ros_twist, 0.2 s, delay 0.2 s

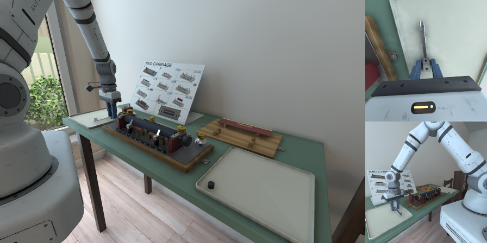R 359 428 17, 1 0 -100, -30 95 -1, 26. Base. Camera 179 -402 307, 55 75 -37, 81 -58 4

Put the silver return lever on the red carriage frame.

twist: {linear: {x: 0.000, y: 0.000, z: 0.022}, angular: {x: 0.00, y: 0.00, z: 0.00}}
gripper: {position: 0.000}
cmd_vel: {linear: {x: 0.000, y: 0.000}, angular: {z: 0.00}}
